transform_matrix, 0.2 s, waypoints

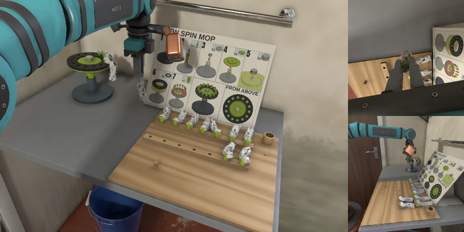R 772 -1 176, 0 -1 -100, 100 1 0, 13. Camera 53 -305 545, 80 20 -56, 28 -96 7
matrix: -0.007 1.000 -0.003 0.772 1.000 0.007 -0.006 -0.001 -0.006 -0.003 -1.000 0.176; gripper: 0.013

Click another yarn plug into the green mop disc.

matrix: 0.219 0.976 -0.007 0.802 0.976 -0.219 0.003 0.067 0.002 -0.007 -1.000 0.178; gripper: 0.000
